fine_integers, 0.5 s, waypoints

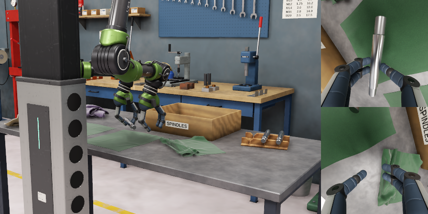R 275 -159 87, 28 -1 -96, 89 -36 26, 34, tips 0 -26 145, 12 25 147, -12 25 147. L 361 52 65, 20 -15 -97, -78 57 -25, 18, tips 0 20 144, 12 -15 146, -12 -15 146. Base. Camera -1030 -1173 458, 79 59 -17, 60 -80 0
27543,-15937,8741,24393,16707,3445,3413,0,-2634,14514,1152,2513,14675,-1151,2465,14657,36124,5155,6546,-13633,26834,-3368,1762,0,1959,14369,1151,-1509,14614,-1152,-1517,14622,0,0,0

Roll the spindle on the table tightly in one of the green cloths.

27589,-16301,8661,24433,16721,3483,3423,0,-2642,14509,1152,2525,14668,-1151,2477,14651,36164,4794,6713,-13629,26837,-3310,305,0,-753,12982,1152,749,13543,-1151,739,13559,-212,2417,0
